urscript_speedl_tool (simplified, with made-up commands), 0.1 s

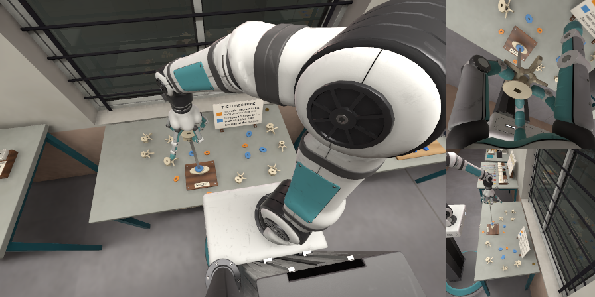R -120 570 368, 0 100 0, 98 0 -19, 40, tips 0 -31 133, 100 -33 140, 16 20 133, -18 21 134, -100 -32 140. Base. Camera 981, 0 88 48, 100 0 0

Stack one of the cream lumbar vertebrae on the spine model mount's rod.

speedl(in_tool([-0.001, -0.001, 0.019, 0.00, 0.00, 0.00]), a=5)
rq_move(214)
set_thumb([0.000, 0.000, 0.000])
set_index([0.008, 0.002, -0.012])
set_middle([0.000, 0.000, 0.000])
set_ring([0.000, 0.000, 0.000])
set_little([0.000, 0.000, 0.000])
set_base([0.000, 0.000, 0.00])
